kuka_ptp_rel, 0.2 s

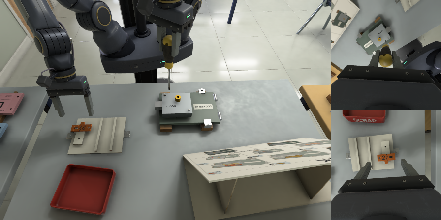R joints 43 15 37 120 119 -33 49, 449 -322 81, 40 -10 -91, -26 -97 -1, 88. L joints -55 33 -29 75 -3 82 155, 448 1 260, 4 -1 -100, -81 -58 -3, 33. Torso joints 422. Base. Camera 870 -126 582, -56 15 -82, 28 96 -2

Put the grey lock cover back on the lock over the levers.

R: PTP_REL {A1 0.00, A2 0.01, A3 -0.13, A4 0.00, A5 0.00, A6 0.11, A7 -0.08}
L: PTP_REL {A1 0.41, A2 1.72, A3 0.66, A4 -0.62, A5 1.17, A6 0.06, A7 0.24}
L: GRIP(23.6)
